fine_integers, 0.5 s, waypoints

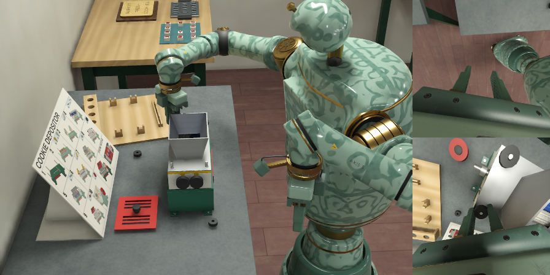R 421 -350 167, 0 0 -100, -38 93 0, 27. L 312 348 327, -1 0 -100, -52 -85 0, 42. Base. Camera 733 1142 1125, -23 -80 -56, -96 29 -2
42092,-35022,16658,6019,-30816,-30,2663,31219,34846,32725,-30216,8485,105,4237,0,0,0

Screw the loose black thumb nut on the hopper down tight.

42093,-35143,16736,7566,-30526,103,4163,31204,34809,32733,-30208,8484,97,4237,-9,-7,-1
